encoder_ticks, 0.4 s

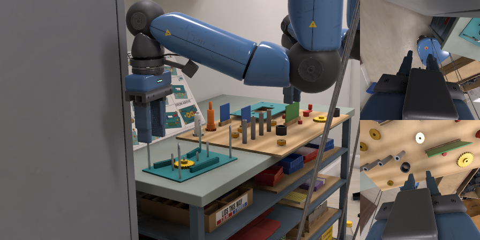R joints 39 -7 107 1 -100 -26, 323 -410 110, 1 1 -100, -22 -98 -1, 32. L joints 14 -7 119 0 -112 -14, 370 289 173, 0 0 -100, 0 -100 0, 39. Torso joints 833. Base. Camera -204 1116 451, 51 -83 -24, -86 -51 -4
2494,1967,3271,2056,907,1749,32,2209,1966,3403,2048,773,1886,39,833,0,0,2048

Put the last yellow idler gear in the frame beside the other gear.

2660,2052,3182,2050,912,1581,32,2209,1966,3403,2047,773,1887,39,833,0,0,2048
